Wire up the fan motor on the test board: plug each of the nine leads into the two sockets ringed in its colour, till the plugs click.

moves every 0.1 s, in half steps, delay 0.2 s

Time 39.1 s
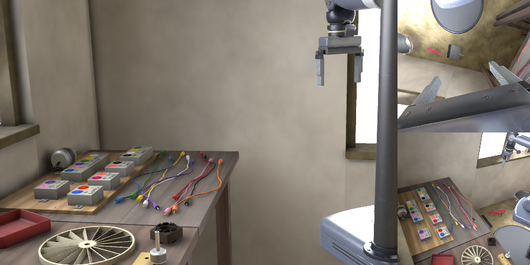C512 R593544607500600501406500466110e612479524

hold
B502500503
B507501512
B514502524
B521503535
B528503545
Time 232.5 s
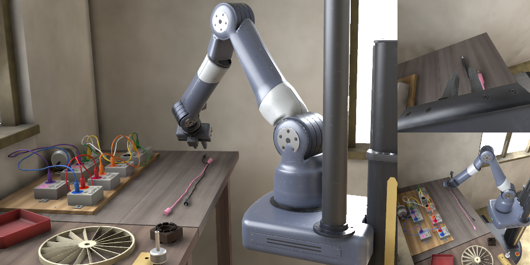C512 R493604680517562576598501478024e519499600

hold
R503502510500498500497
R505508522
R507514535
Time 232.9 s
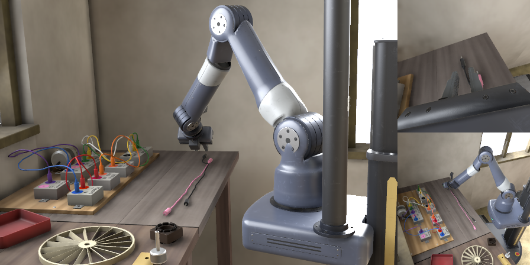C512 R494605680517562577598500479024e519500601

R510518544
R510522544
R508524536500498500500
R506522524
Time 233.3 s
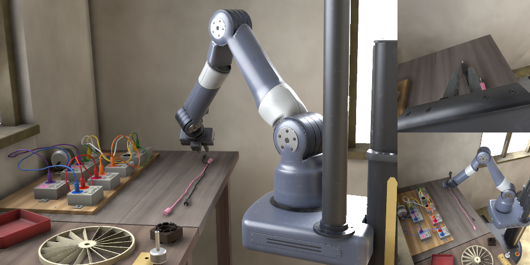C512 R495608687516562577598500479021e518503606

R502518512
R502514504
R500508500
hold
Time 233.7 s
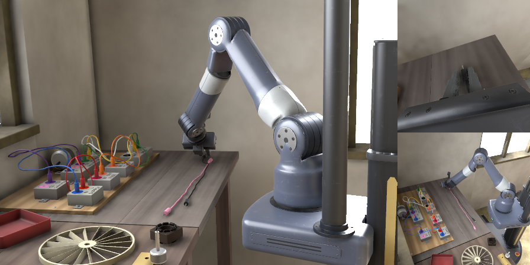C512 R496614693516562577598500480021e517508611

hold
R502498499500500500479
hold
hold
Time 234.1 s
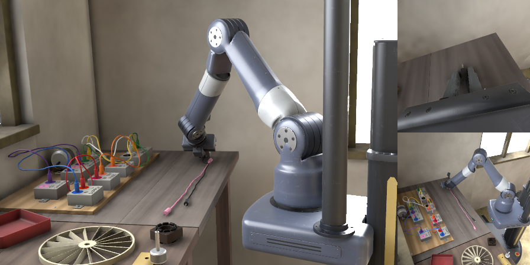C512 R496614693516562577598500480021e517508612

hold
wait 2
R502492499
R502480499498502501500
R499466498495506507500
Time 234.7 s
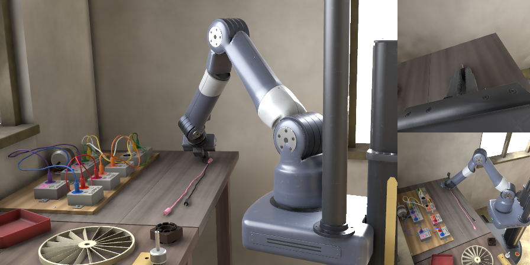C512 R496614693516562577598500480011e517508611

R496454497492512514500
R496444497487516518500
R493440495485520522500
R490442494484520525500
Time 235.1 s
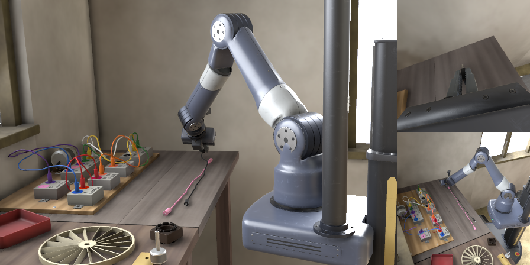C512 R496608693516565574597504475011e520504608

R487444493484520525500
R482444492484522525500
R476448490484522525500
R470454487484520525500
